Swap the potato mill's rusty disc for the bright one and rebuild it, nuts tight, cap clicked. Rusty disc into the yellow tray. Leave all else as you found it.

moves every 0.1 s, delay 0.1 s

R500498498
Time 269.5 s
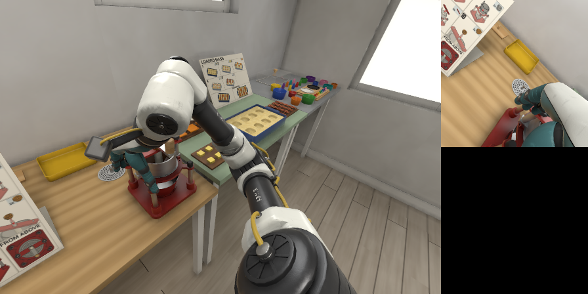C537 R458581326500600500415500552096t515488623i521606624m504606625r487607622l472604602e526586344

R500496498
R500491498e505492500
R500484498e505486498
R500477498e506479497
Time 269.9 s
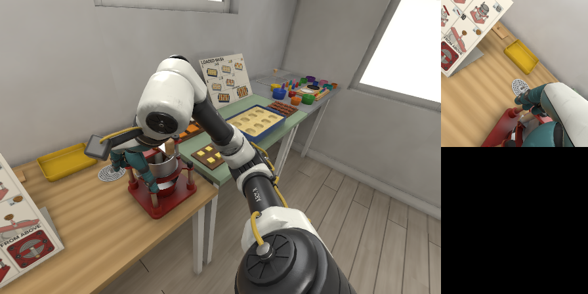C536 R457580327500600500414500552096t515488623i521606624m504606625r487607622l472604602e525586344

R500473497e503477497
R500469498501500500500e501475497
R499469498e502474498
R499472499e505474498
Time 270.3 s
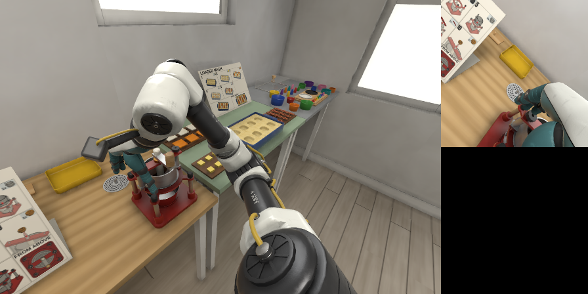C535 R453579329499600500414499552096t515488623i521606624m504606625r487607622l472604602e520588345

R500474498500500500500e506475498
R500475498e506476498
R499475498e506476498
R499475499e506476498
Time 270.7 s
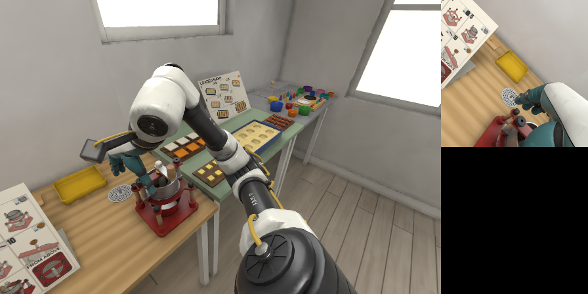C535 R451580330499600500414499552096t515488623i521606624m504606625r487607622l472604602e518589345

R499474499e506475499
R500474499e506474499
R500477498e506476499
R499478498e506478499
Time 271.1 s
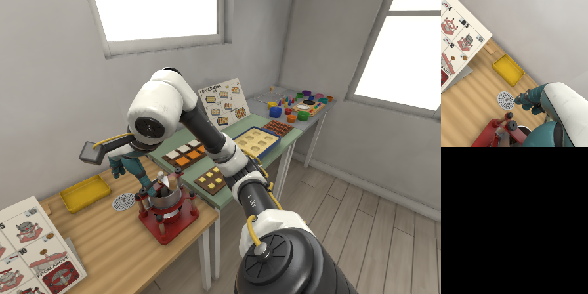C534 R449581332499600500414499552096t515488623i521606624m504606625r487607622l472604602e516590345

R499477498500500500500e505477499
R499478499e506477499
R499483499e510479499
R499491498e510486499
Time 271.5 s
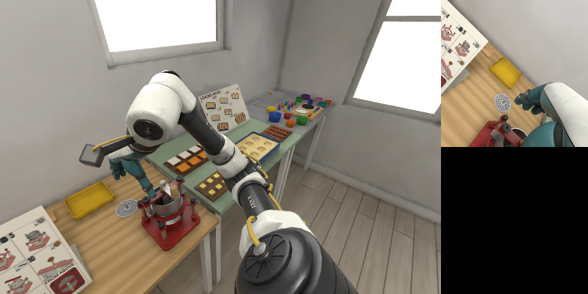C534 R448581332499600500414500552096t515488623i521606624m504606625r487607622l472604602e515591345

hold
hold
hold
hold
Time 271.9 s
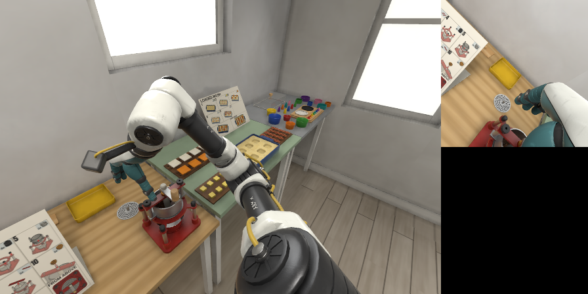C534 R448583332500600500414500552096t515488623i521606624m504606625r487607622l472604602e517591345

R499497499
B499500501
B491499507
B476496518
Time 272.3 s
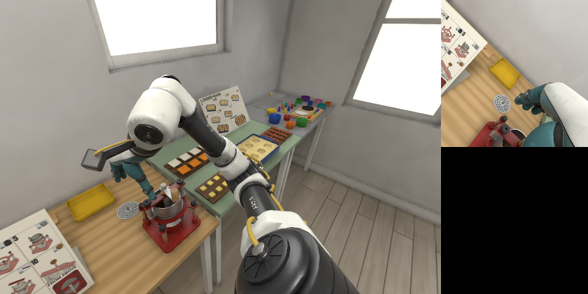C534 R448583332500600500414500552096t515488623i521606624m504606625r487607622l472604602e518591344

R503496496500500500500 B461493529
B452491535
B451491536
B459492530
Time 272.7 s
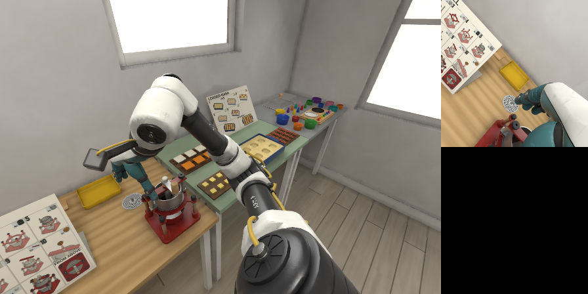C534 R449582332499600500414499552096t515488623i521606624m504606625r487607622l472604602e518590346

B473495520
hold
hold
R491500501
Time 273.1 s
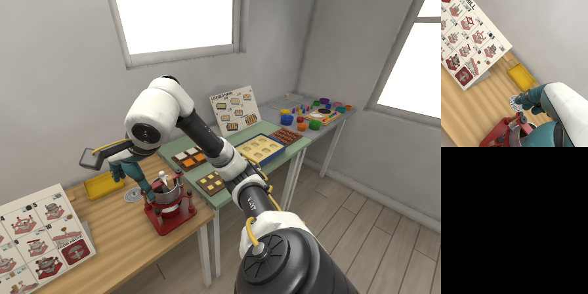C534 R446583333500600500414500552096t515488623i521606624m504606625r487607622l472604602e513592345

hold
hold
hold
hold
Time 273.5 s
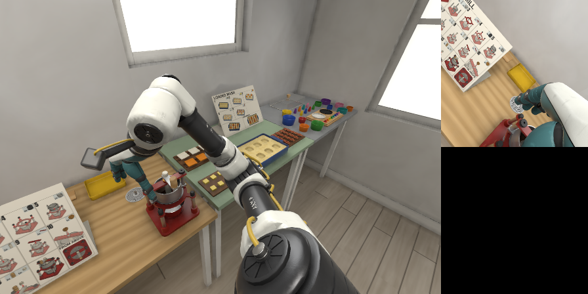C534 R448583332500600500414500552096t515488623i521606624m504606625r487607622l472604602e517591345

hold
hold
hold
hold
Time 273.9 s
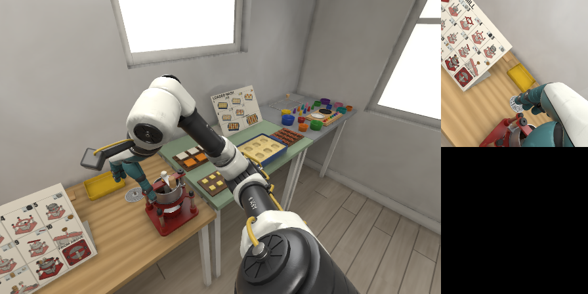C534 R448583332500600500414500552096t515488623i521606624m504606625r487607622l472604602e516591345

hold
Ri501500500r500495501
Rm501500500r500472499l501485506
Ri502500500m502500500r501440477l505454502
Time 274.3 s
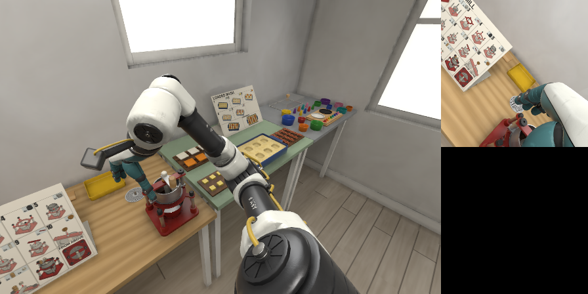C534 R448583332500600500414500552096t515488623i522605624m504606625r487596623l472601604e516591345

Rr502443452l507437477
Rr505469448l506455454
Rr502494470l504484459
Rr500500490l501500481
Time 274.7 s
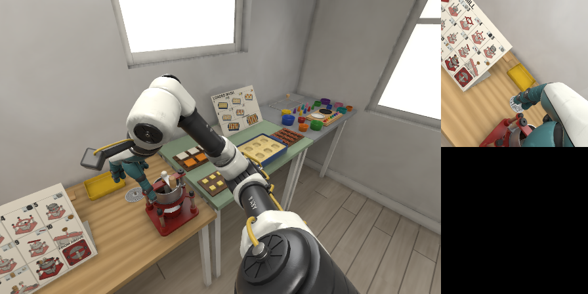C534 R448583332500600500414500552096t515488623i523606624m506606625r490540569l478538566e516591345

Rr500500498l500501494
Rr500500498l501500497
R499499498
R499499497499500500500
R499500495497500501500
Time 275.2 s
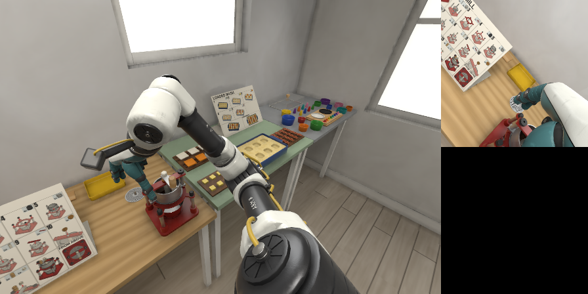C534 R448583332500600499414500552096t515488623i523606624m506606625r490540566l479539560e516591345

R498500494496499501500
R498501493495499501500
R497501491493499501500
R497502489492499502500
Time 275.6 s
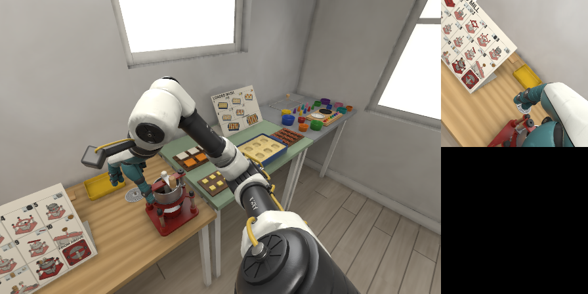C534 R447584329498600492414502551096t515488623i523606624m506606625r490540566l479539560e517592344

R497501488490499502500
R497501487489499502500
R497501485487499502500
R497500483486499503500
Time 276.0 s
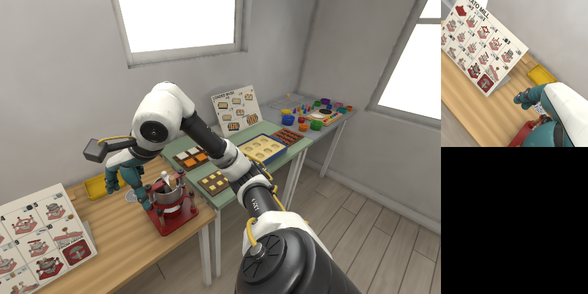C534 R446585324496597477413507548096t515488623i523606624m506606625r490540566l479539560e520593344

R497499482483500503500
R497498481481501502500
R497496481480501502500
R497493480478501502500
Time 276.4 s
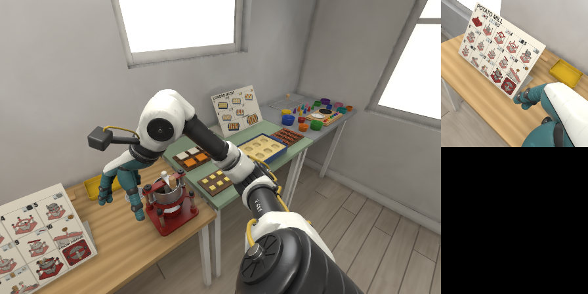C534 R445585316492588454413516546096t515488623i523606624m506606625r490540566l479539560e523594343

R498491481476502502500
R498488482474503501500
R498485484472505500500
R497482486470506500500
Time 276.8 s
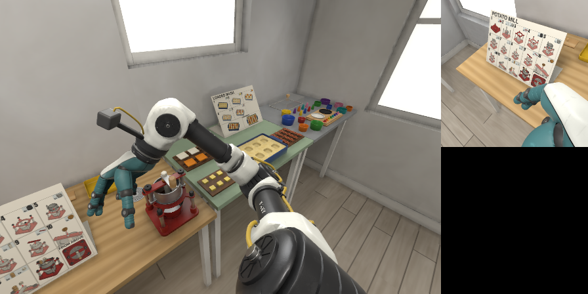C534 R444580309488567427414530541096t515488623i523606624m506606625r490540566l479539560e528594343

R496479489468507499500
R495476493466507498500
R495472498464508497500
R494470504462510496500
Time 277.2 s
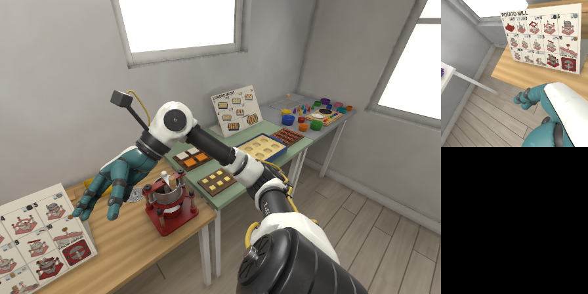C534 R443569305481528406419550531096t515488623i523606624m506606625r490540566l479539560e533595342

R493470512460511494500
R491470520458512493500
R489471528458512493500
R488472537456513492500
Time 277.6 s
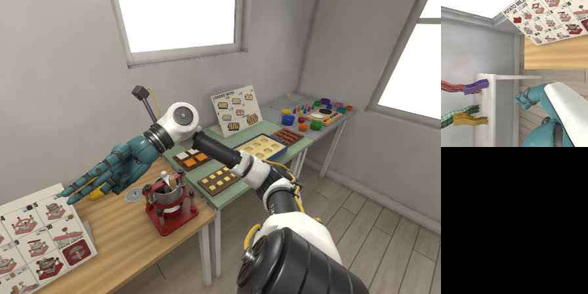C534 R439556313466477409428569510096t515488623i523606624m506606625r490540566l479539560e539594340

R488475545455514492500
R489479554454515491500
R490484561454516492500
R491488570454517494500
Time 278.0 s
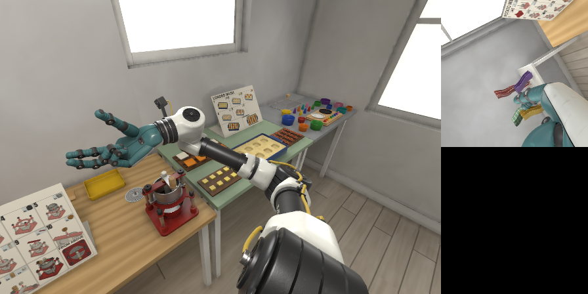C534 R435546336445435447435573478096t515488623i523606624m506606625r490540566l479539560e545592339

R493492574455517496500
R497495578457518498500
R500498580459520500500
R504500580463522502500
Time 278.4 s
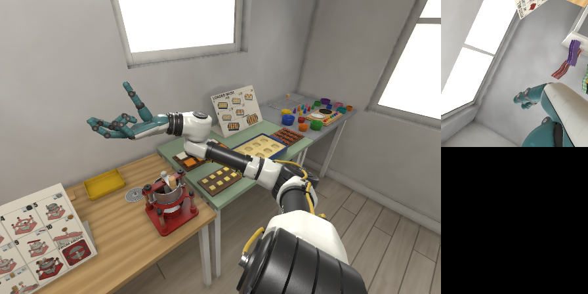C534 R433543369436423506429555455096t515488623i523606624m506606625r490540566l479539560e548590339

R508502578466523503500
R511504574469523503500
R511506567473522502500e492503502
R511509559476521500500
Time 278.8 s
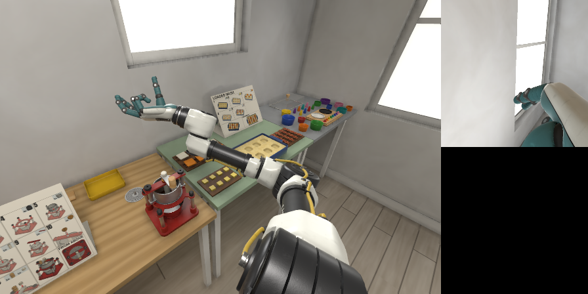C534 R438546402449435556415533460096t515488623i523606624m506606625r490540566l479539560e546591339

R507512548478518496500
R504514538480515494500
R498515526481510492500
R494518515482506489500
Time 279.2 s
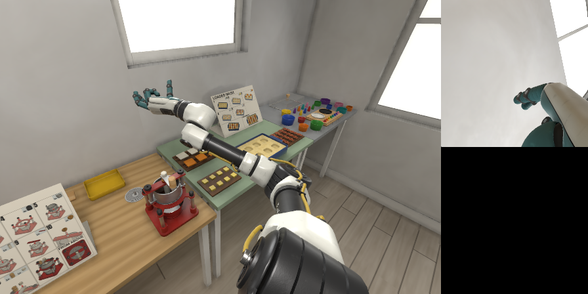C534 R441554420459458581410529469096t515488623i523606624m506606625r490540566l479539560e541592340

R489519504483500487500
R485520494484496486500
R482518485485491486500
R481515477487487485500
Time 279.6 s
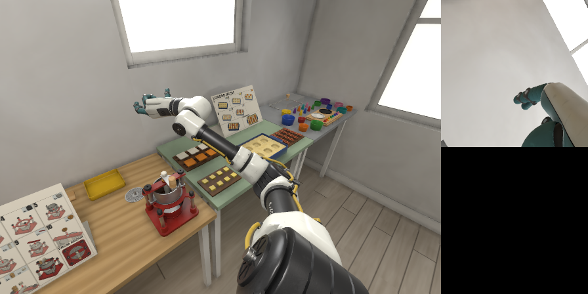C534 R435564419450485585417537458096t515488623i523606624m506606625r490540566l479539560e534593342

R482511472489484485500
R485507470491483485500
R490502471493482486500
R496498474495483486500
